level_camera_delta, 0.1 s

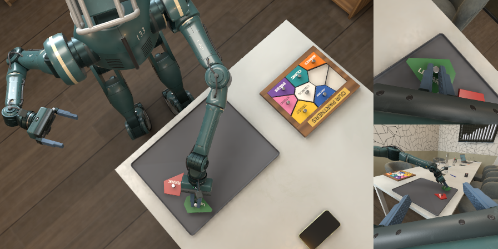R -520 1246 367, 96 7 -27, -24 -28 -93, 110. L -83 1469 132, -8 78 -62, -99 1 15, 12. Base. Camera 2271, -8 95 29, 100 8 0

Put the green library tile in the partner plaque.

R500500500 L524475523500493501494 B500500500
